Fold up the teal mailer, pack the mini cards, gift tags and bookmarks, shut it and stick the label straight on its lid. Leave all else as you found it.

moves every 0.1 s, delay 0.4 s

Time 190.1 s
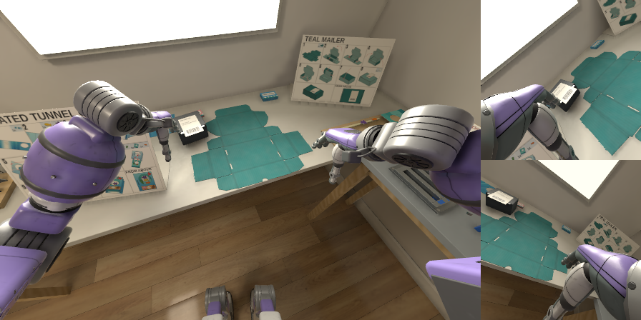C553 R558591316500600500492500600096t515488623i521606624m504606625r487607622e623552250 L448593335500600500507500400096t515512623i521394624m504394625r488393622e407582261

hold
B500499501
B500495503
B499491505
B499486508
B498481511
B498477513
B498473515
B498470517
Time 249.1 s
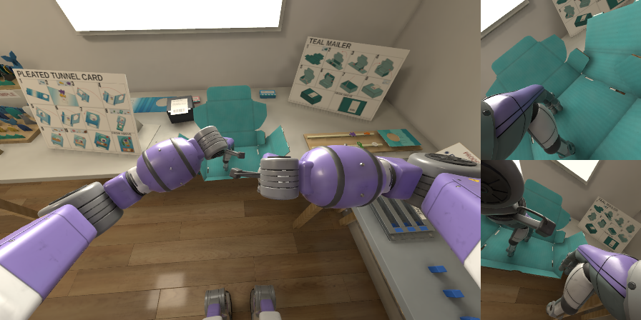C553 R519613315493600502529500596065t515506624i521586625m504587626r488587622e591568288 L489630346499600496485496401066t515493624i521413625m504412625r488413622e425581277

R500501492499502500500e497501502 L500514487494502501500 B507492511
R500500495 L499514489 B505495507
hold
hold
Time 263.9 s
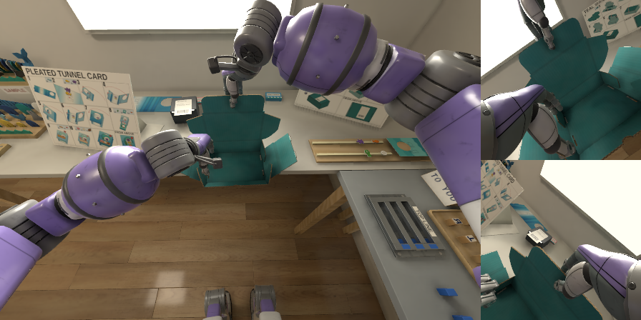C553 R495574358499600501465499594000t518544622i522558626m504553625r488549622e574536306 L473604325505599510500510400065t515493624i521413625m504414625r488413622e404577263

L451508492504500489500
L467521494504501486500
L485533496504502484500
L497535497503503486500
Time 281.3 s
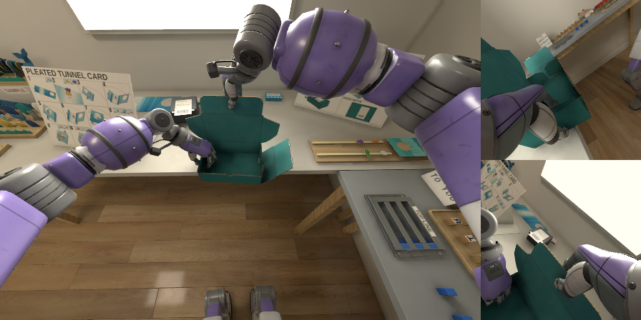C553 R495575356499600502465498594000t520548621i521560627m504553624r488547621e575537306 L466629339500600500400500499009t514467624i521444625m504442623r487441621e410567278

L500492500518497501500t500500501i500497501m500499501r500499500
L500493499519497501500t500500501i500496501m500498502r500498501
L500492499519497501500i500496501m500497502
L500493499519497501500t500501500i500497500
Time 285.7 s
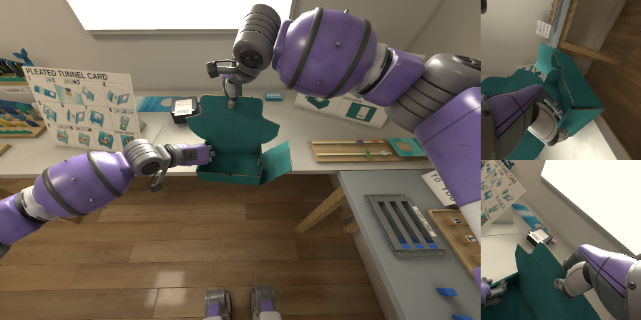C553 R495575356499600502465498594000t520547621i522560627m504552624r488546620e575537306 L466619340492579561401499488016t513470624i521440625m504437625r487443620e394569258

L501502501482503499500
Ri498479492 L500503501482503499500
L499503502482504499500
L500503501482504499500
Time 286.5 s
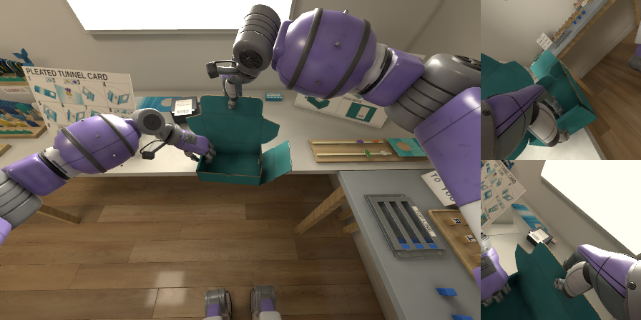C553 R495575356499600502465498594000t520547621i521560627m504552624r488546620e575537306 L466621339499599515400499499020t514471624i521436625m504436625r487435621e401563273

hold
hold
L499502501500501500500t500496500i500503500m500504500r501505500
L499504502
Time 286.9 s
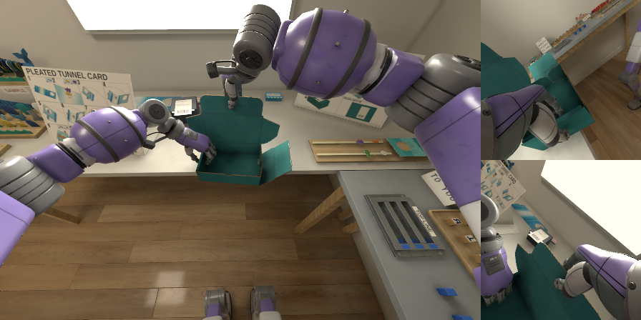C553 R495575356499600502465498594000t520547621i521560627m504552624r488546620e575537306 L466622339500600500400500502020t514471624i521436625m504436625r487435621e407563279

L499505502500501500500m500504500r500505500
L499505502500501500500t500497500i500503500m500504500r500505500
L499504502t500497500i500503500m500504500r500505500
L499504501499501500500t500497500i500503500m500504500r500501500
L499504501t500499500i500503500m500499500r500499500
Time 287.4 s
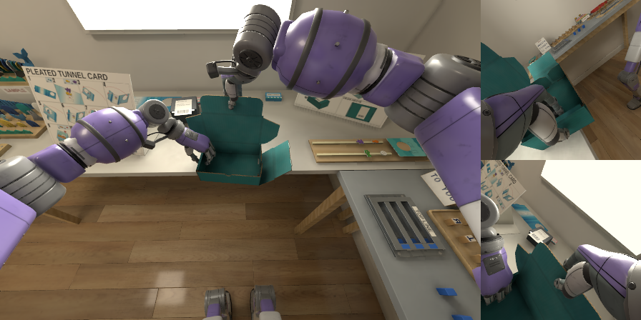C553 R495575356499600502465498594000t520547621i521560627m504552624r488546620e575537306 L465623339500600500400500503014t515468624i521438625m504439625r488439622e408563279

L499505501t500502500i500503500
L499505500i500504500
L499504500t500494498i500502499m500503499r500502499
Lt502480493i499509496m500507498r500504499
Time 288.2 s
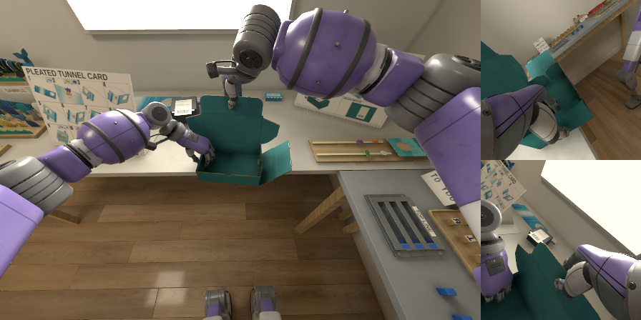C553 R494575356499600501465498594000t520547621i521560627m504552624r488546620e574537306 L465625340500600500400500505009t515466624i521443625m504441625r487441622e409564280

R500504502 L500501501500499500500
R499504504 L500500502500497500500
R498503505 L500500502500496500500
R497503506 L500500502500496500500
R497502507 L500500503500495500500
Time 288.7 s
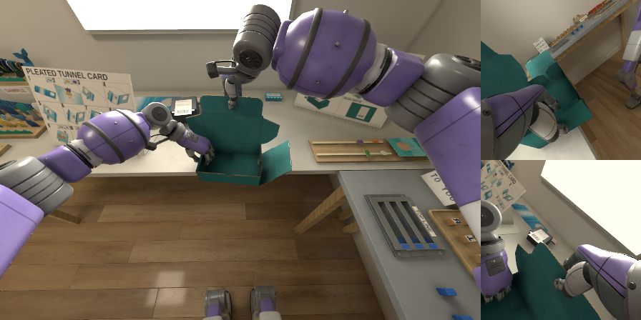C553 R495575356499600501465498594000t520547621i521560627m504552624r488546620e574537306 L465626340500600500400500505004t515462623i523444624m504443625r487442622e410564280

R497502507 L500500503500495500500
R497502506 L500500503500496500500
R497501504 L501500502500497500500
R498501503
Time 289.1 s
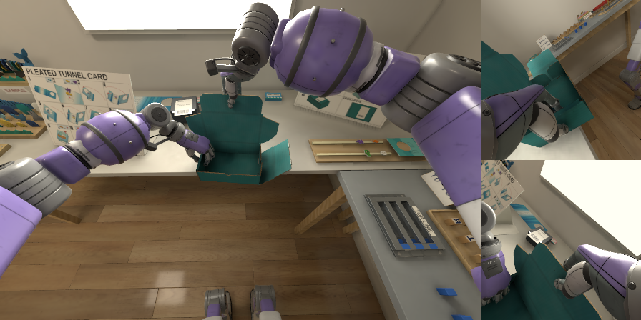C553 R494575358499600501465499594000t519547621i521560627m504552624r488547620e573537307 L465625340500600500400500500004t516462623i524444624m504443625r487441622e409564280

L500500501
L500500501500499500500
hold
hold
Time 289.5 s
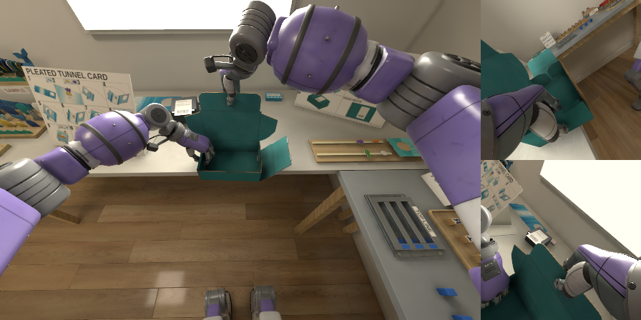C553 R493575360499600501465499594000t519547621i521559627m504553624r488547621e571536307 L465625341500600500400500495004t516462623i524445624m504443625r487441622e409565279

Rt498521488i499484494m501489494r501496498
Rt498508496i500495498m500496498r500499499
Rt500499500i500501500m500501500r500501500
Rt499499500i500502500r500502500
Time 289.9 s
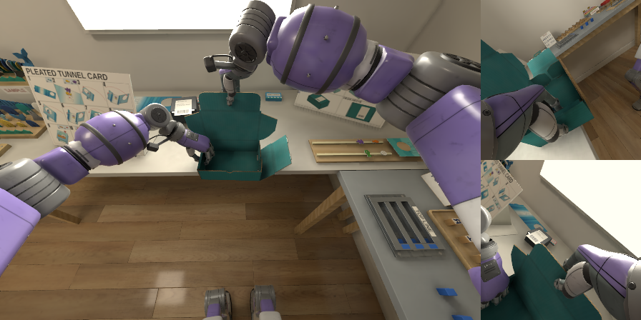C553 R493575360499600501465499594000t519547621i521559627m504553624r488547621e571536307 L465625341500600500400500495004t516462623i524445624m504443625r487441622e409564279

Rt499499500i500502500m500502500r500502500
Rt499498500i500502500m500502500r500502500
R500500500t498494501i500504500m500506500r500507500
Rt497483502i499508499m501513500r500513501
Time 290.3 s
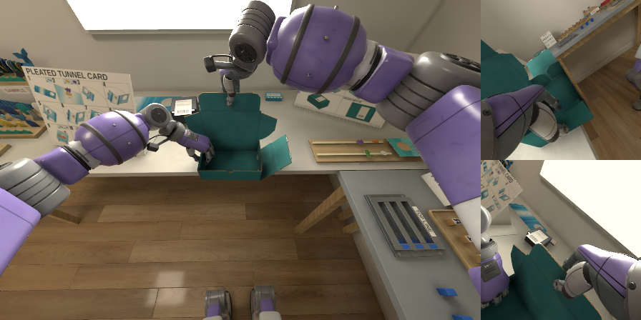C553 R493575360499600501465499594000t520545622i521561627m503554625r488549621e571536307 L465625341500600500400500495004t516462623i524444624m504443625r487441622e409564279

Rt497479502i499511498m501515500r500518501
Rt497478502i500514499m501516501r500519501 Lt504469484i495517492r501506498
Rt498480501i500515500m500517501r500520500
Rt499484500i500513500m500515500r500514500
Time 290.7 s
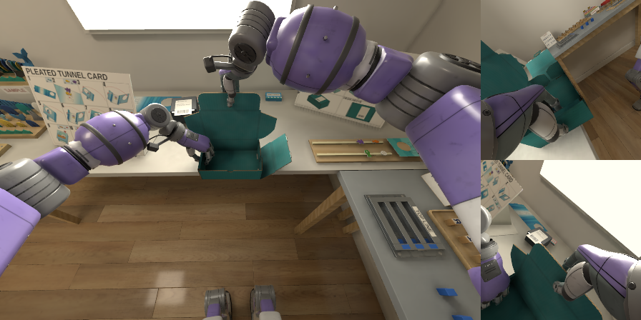C553 R493575360500600501465499594006t519541622i521564627m503558625r488553621e571537307 L465625341500600500400500494004t516462623i524444624m504443625r487442621e409565279

Rr500513500 Lt505470485i503516494
Rt500495500m500505500
Li504517493r500501500
Rt500499500 Li502519492
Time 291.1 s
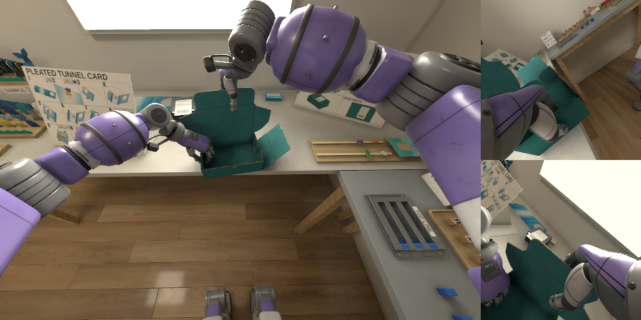C553 R493575360499600501465499594051t515515625i521581626m504580626r488577622e571536307 L465625341500600500400500494003t515461623i516443624m504444624r488446620e409564279

hold
R500498500 Lt502471485i500520491
R500495500500501500500 L500501500
R499486500499503500500 L500504500
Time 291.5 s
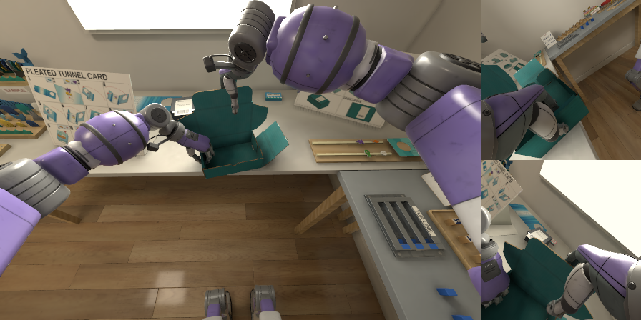C553 R493575360499600501465499594065t515507625i521587625m504587626r488587622e571536307 L465625341500600500400500494003t517461623i520442625m504444624r488446620e409564279

R499478499499505500500 L500507499
R505477494 L500509499500500500500t499468484i491518491m500507497r500503499
R515481486500502499500e515487496 L499511499
R527489477499499499500
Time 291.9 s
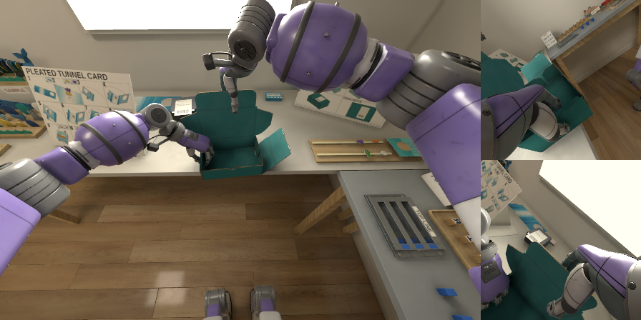C553 R493573360500600501466499594065t515507624i521587625m504587626r488587622e571536307 L465625341500600500400500494003t519463624i528444625m504444624r488445621e409565279

R536495469500495500500 Lt500468484i491513494r500503499
R540500466499494500500
R542501466499493500500
R541505471499491500500 Li496516493
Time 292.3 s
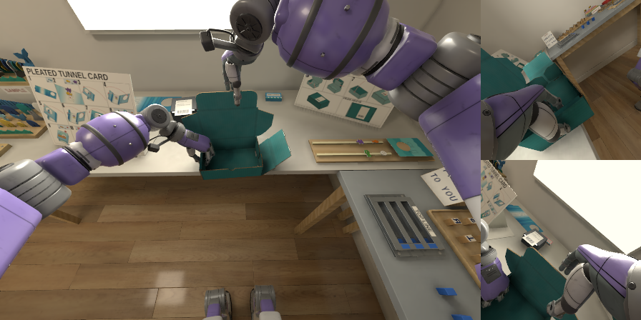C553 R497565356500600500470500596065t515507624i521587625m504587626r488587622e573531307 L465626342501600501400501494003t520463624i529445624m504445624r488445621e409565279

R542511476499488500500e546504464
R541519486499485500500
R540525493499483500500 L500510500
R540528496499482500500
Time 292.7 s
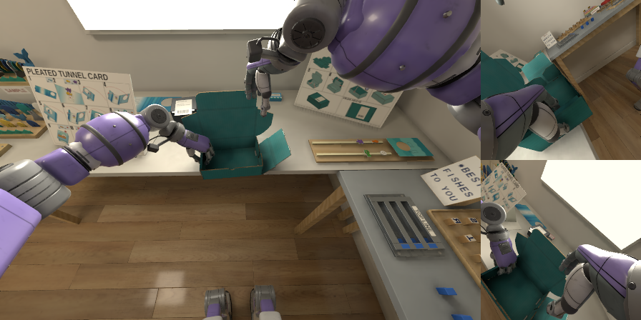C553 R514564342500600500462500592065t515507624i521587625m504587626r488587622e591532299 L465626342501600501400501494003t518462623i522443625m504444624r487444621e409565279

R540528497500481500500
R540528497500481500500
R539528498500481500500
R533526500500481500500
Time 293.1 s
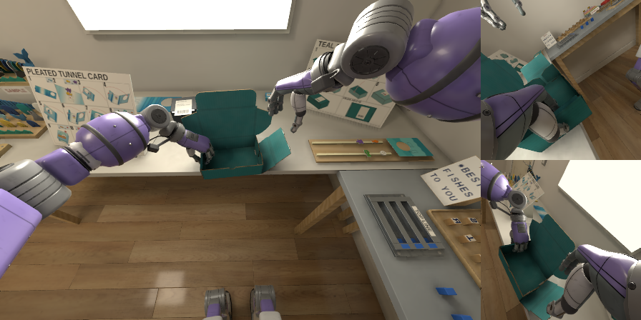C553 R531573336500600500442500582065t515507624i521587625m504587626r488587622e609535283 L465626342500600501400501495003t518461623i519443625m504444624r487444621e409565279

R526526502500481499500
R520525504500480499500
R516523506500481500500
R514523507500481500500
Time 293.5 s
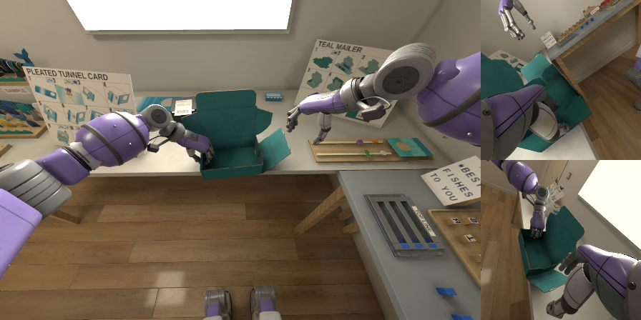C553 R547584334499600500422500563065t515507624i521587625m504587626r488587622e619538269 L465626342500600501400500495003t518461623i519443625m504444624r487444621e409565279

R512524506500481499500
R509529506500481499500e491509514
R506533506500481500500
R503532506500485500500
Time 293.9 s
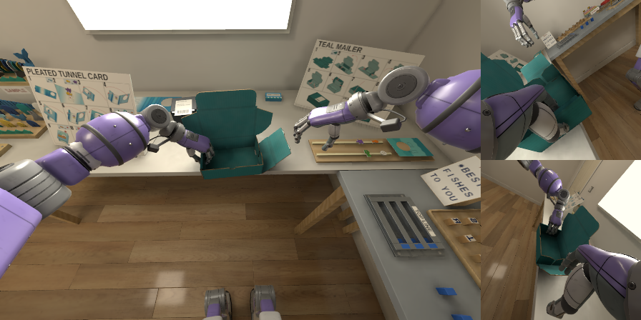C553 R556594335499600500408500539065t515507624i521587625m504587626r488587622e619540267 L465626342500600501400500495003t518461623i519443625m504444624r487444621e409565279

R500526505500490500500
R499516503500494499500
hold
hold
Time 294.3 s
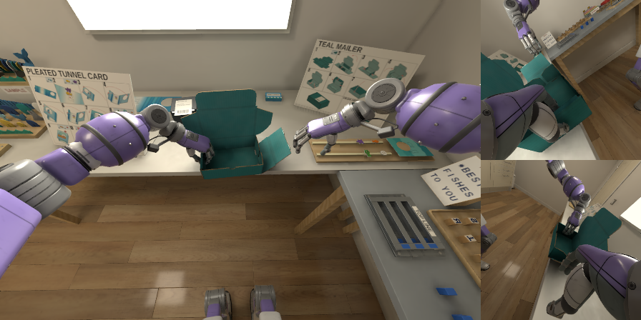C553 R559606337500600499401500513065t515507624i521587625m504587626r488587622e616545272 L465626342500600501400500495003t518461623i519443625m504444624r487444621e409565279

hold
hold
hold
R500500502
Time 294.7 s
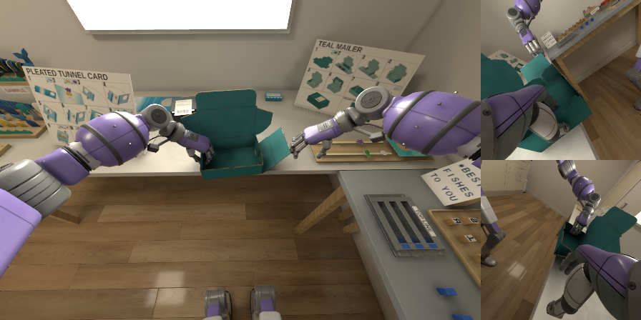C553 R559612338500600499400500505065t515507624i521587625m504587626r488587622e613548276 L465626342500600501400500495003t518461623i519443625m504444624r487444621e409565279

hold
R500501502
R500501502
hold
R499501503
R495500512500497501500
R490500522500493501500
R484498530500490500500
R479495531500490500500
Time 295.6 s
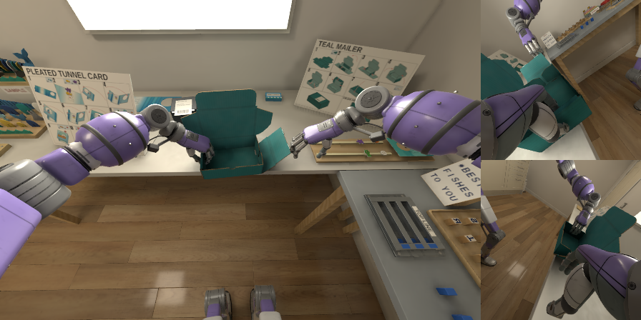C553 R559611338500600500400501506065t515507624i521587625m504587626r488587622e612548276 L465626342500600501400500495003t518461623i519443625m504444624r487444621e409565279

R473489520e477497524
R469485506500498500500e489493513
R467485499e494494507 Le501500501
R465490497500499500500
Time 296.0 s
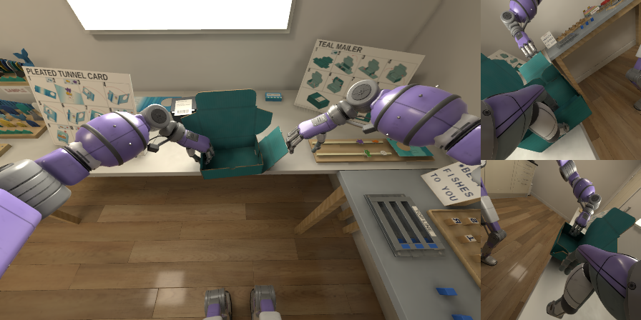C553 R555611346500600500400500497065t515507624i521587625m504587626r488587622e606550283 L465626342500600501400500495003t518461623i519443625m504444624r487444621e409565279

R461497496m500510500
R462502496m500511500
R471503497m500506499
R474508497
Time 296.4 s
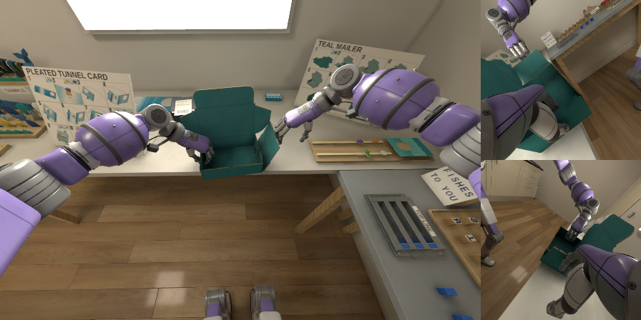C553 R544605351499600500400499493060t515507624i521587625m504578625r488587622e599549291 L465626342500600501400500494003t518462623i519443624m504444624r487445621e408564279

R477512498
R479514498m500503500
R484517499e491505504
R488519500m500501501
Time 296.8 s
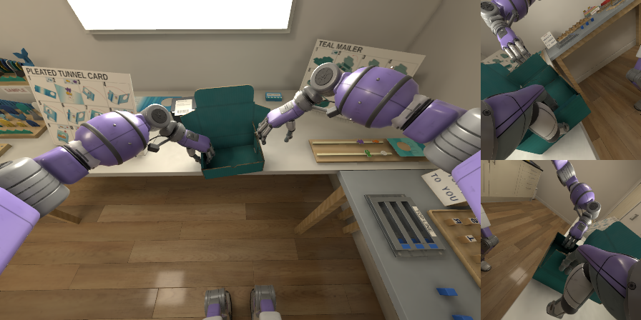C553 R530604348499600500400499491065t515507624i521587625m504588625r488587622e594550294 L465626342501600501400501495003t518461623i519443625m504444624r487445621e408564280

R493518500i500504500
R496515500
R499509501m500500501
R500504501
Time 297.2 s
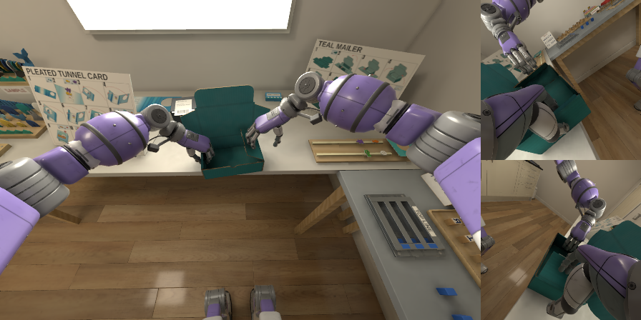C553 R521610347499600500400499491064t515507624i521584625m504589625r488587622e590552296 L465626342501600501400501494003t518461623i519443625m504444624r487445621e408564280

Ri500499500
hold
hold
R499502502t500503500i500497500m500498500r500498500
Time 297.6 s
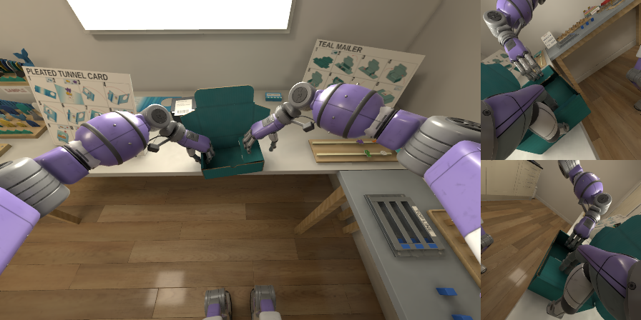C553 R519615347499600500400499491066t515507624i521588625m504588625r488587622e588555296 L465626342501600501400501494003t518461623i519443625m504444624r487445621e408564280

R498503504500499500500t500505500i500495500m500495500r500496500
R497503505500498500500t500505500i500495500r500496500
R496503505500497499500t500505500i500495500m500495500r500495500
R496503506t500504500i500495500m500495500r500495500
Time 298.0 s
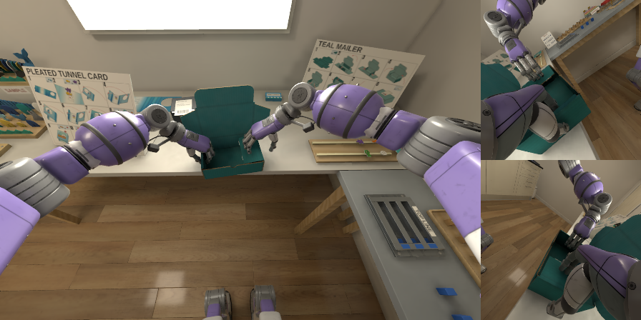C553 R519615347499600500400499491065t515507624i521587625m504588626r488587622e588555296 L465626342501600501400501494003t518461623i519443625m504444624r487445621e408564280

R497504506500498500500t500504500i500495500m500495500r500495500
R497505504500498500500t500504500i500495500m500495500r500495500
R497507503t500504500i500495500m500495500r500495500
R496509502t500504500i500495500m500495500r500495500
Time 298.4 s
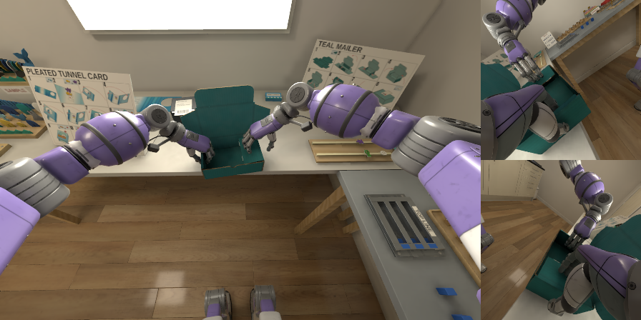C553 R518616348499600500401499489055t515512624i521581625m504583625r488583622e586555297 L465626342501600501400501494003t518461623i519443625m504444624r487445621e408564280

R496510501t500504500i500495500m500495500r500494500
R498511500t500504500i500495500m500495500r500494500
R499512501t500504500i500495500m500496500r500494500
R499512501t500504500i500501500m500501500r500494500
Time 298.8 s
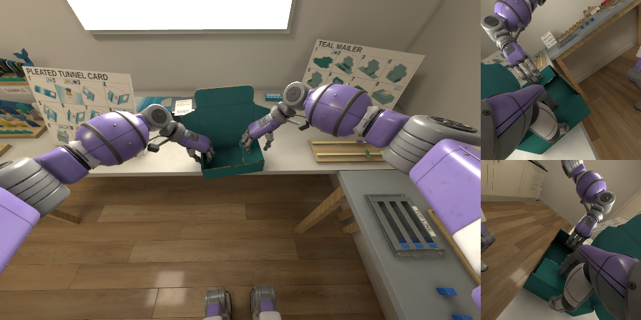C553 R516617350499600500401499486045t515517624i521575625m504578625r488576622e583556299 L465626342501600501400501494003t518461623i519443625m504444624r487445621e408564280

R500511501t500504500r500494500
R501511501t500506499i500496499m500499500r500498499
R502511501t500507499m500497500r500498499
R502510501
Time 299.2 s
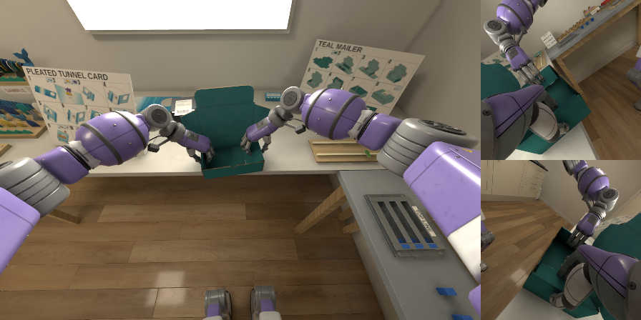C553 R515621350499600500401499486034t515521624i521569625m504572625r488569622e581558299 L465626342501600501400501494003t518461623i519443625m504444624r487445621e409564280

R503509501t500507499i500496500m500497500
R503508502t501508499i500496500m500497500
R504507502t501508498i500495499m500497499
R504505501t501508498i500494499m500496499r500499500
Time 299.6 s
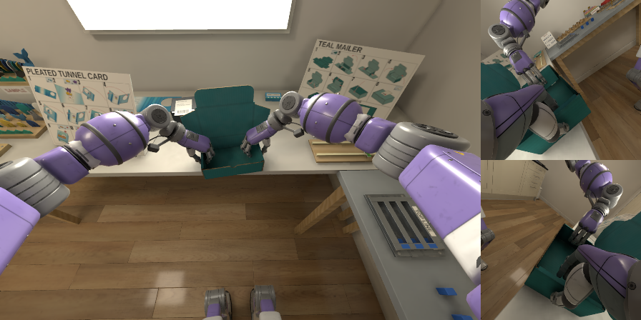C553 R516624350499600500401499486030t515524624i521567625m504571625r488565621e580560298 L465626342501600501400501494003t518461623i519443625m504444624r487445621e409564280

R504505501t500509498i500493499r500498500
R504504501t500509498i500491498m500497500
Rt501510497i500490497r500497499
R504503502t501511497m500497499r500496499
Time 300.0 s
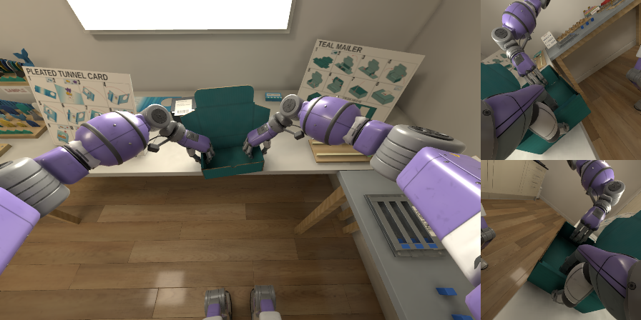C553 R517627350499600500401499486023t516529624i521564625m504568625r488565621e579561298 L465626342501600501400501494003t518461623i519443625m504444624r487445621e409564280

Rt501511497i499489497m500496499
R504502501t501512497i499489497
R504501501t501513496i499488496
Rt501515495i500486496m500494498r500496499
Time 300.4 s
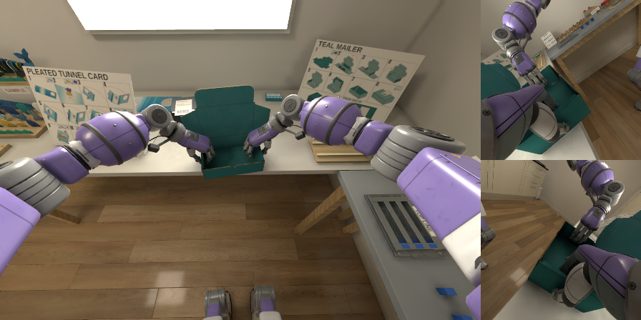C553 R517627350499600500401499486020t515530623i521565625m504566625r488565621e580561298 L466626342501600501400501494003t518461623i519443625m504444624r487445621e409564280

Rt501517495i500485496 Lt501471485i501518492m501509496r501504499
hold
Rt502519494i499485495m500494498r501495499
Rt502520493i499484495
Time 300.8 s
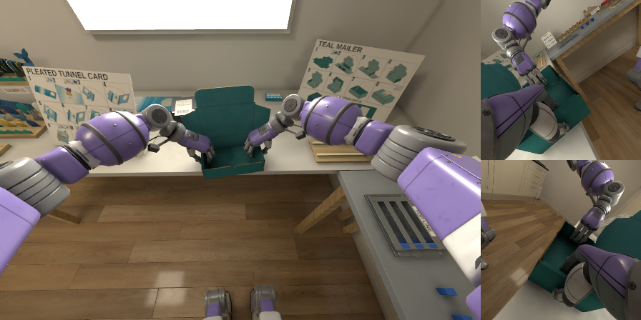C553 R518627350499600500401499486019t515531623i521564625m504566625r488565621e580561298 L466626342501600501400501495003t518461623i519442625m504444624r487445621e409564280

Rt502521492i499484494
Rt502523492i499483494m500493498
R502501501
Rt502524490i499482493m500493497r500495498
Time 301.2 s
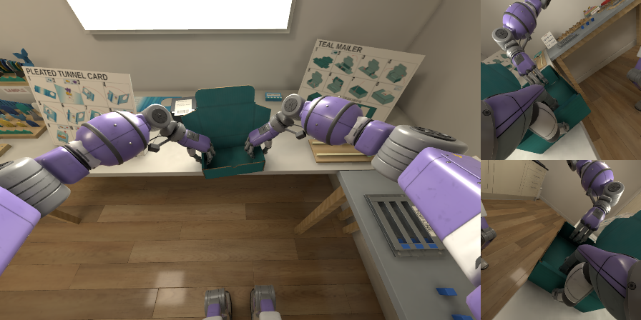C553 R518626350499600500401499486018t515531624i521563625m504565625r488564621e580561298 L466626342501600501400501494003t519460623i521442625m504443624r488445622e409564280

Rt503527490i499480493m500491497
R501500501t503528489i499479493r500494498
hold
Rt503530487i498480492m501491497
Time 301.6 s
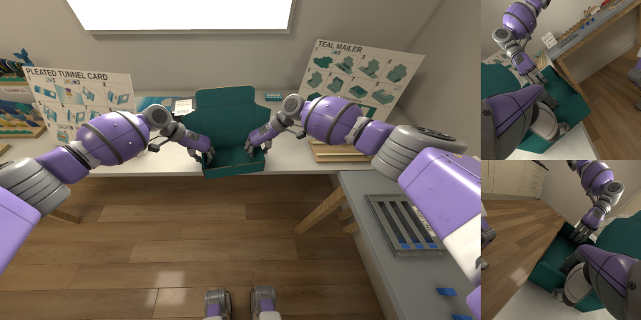C553 R518626350499600500401499486018t515531624i521563625m504564625r488564621e580561298 L466626342501600501400501494003t519460623i521442625m504443624r488445622e409564280

Rt503530487i498481492m501492497r500497499
Rt503530486i498482492m500493497r500499500 Lt501472486i499519492r501505498
Rt503529486i498482492
Rt503530485i498481491r500499500
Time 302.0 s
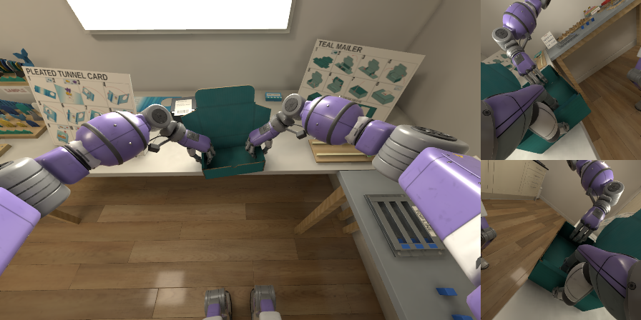C553 R518626350499600500401499486011t516534623i522558625m504560624r488560620e580561298 L466626342501600501400501494003t519460623i521442625m504443624r488445622e409564280

Rr500498500
R498499500 Li495520491r500504498
hold
R498499501m501493497r500497499
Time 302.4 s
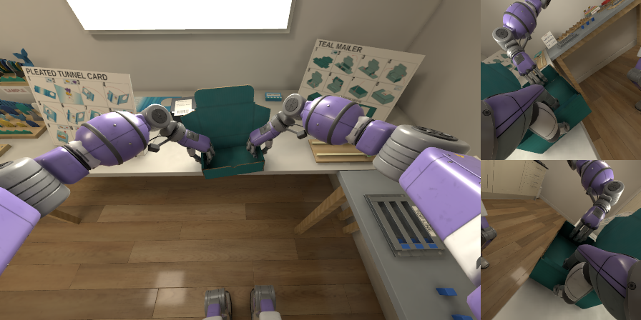C553 R519626350500600500401500486004t516537623i523555624m504557623r488558620e580561297 L466626342501600501400501494003t520461623i525442625m504444624r488445621e408564279

R498499501 Li491521490m500506497
hold
R499499501
Lt499470485i497519491m501507497
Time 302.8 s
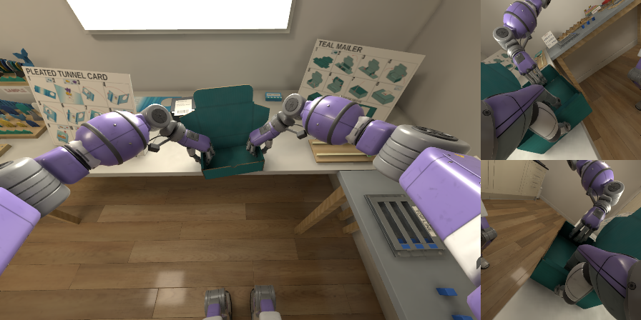C553 R519626350500600500401500486004t513537623i517555624m504557623r488558620e580561297 L466626342501600501400501494003t522462623i529443625m504445624r488447621e409564279

hold
Li500518492
R499501501t506527488i503483493m500495498 Lt500471486i504516494m501508497
R499503501t505522491i503486494m500496499
